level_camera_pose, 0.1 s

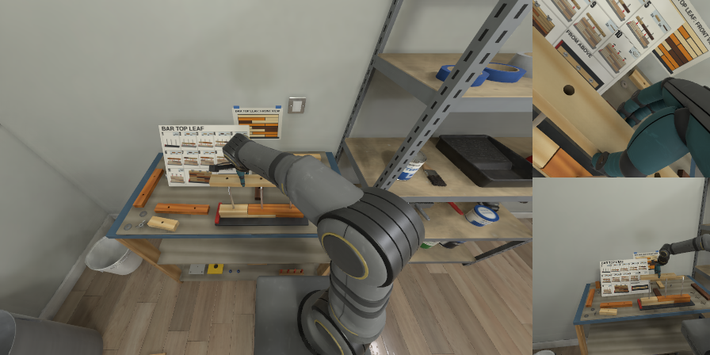R -78 464 427, 0 100 -10, -1 10 100, 35, tips 14 15 104, 18 62 105, 4 63 105. Base. Head 0 47. Camera 712, 0 73 68, 100 0 0
R481616357500600490499510600035t500500500i500500500m500500500 B500500500 E500500

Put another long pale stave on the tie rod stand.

R481618356500599490499510599020t502522494i499484496m499491497
